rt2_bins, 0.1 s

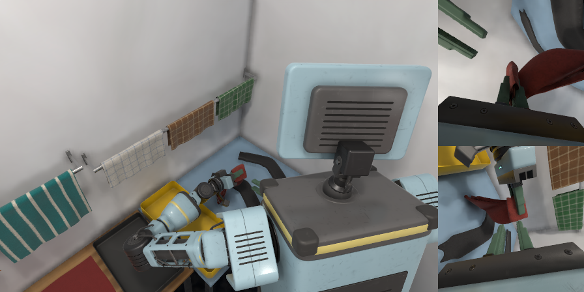R 388 76 188, 85 43 -29, 32 0 95, 24. L 469 123 189, 49 -86 -16, 63 47 -62, 7. Base. Camera -265 391 1099, 70 -17 -70, -21 -98 2

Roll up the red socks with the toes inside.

0 128 128 128 128 128 128 199 130 125 130 135 116 126 240 128 128 128
